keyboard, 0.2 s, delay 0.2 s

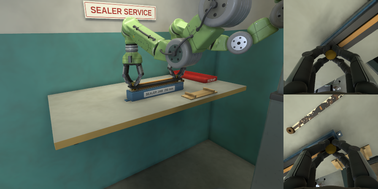R 194 200 937, 0 100 0, 100 0 3, 5, tips 18 -10 148, 18 11 147, -18 12 147, -18 -12 147. L -48 200 795, 0 100 -1, 98 0 -19, 5, tips 18 10 147, 18 -10 147, -18 -11 148, -18 11 147. Base. Camera 288, -1 32 95, 100 4 0

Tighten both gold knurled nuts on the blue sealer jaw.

R> e16 x5 thumb 0 5 -2 index 0 -7 -3 middle 0 -7 -3 ring 0 7 -3 L> e16 x5 thumb 0 -8 -3 index 0 4 -3 middle 0 11 -3 ring 0 -3 -3
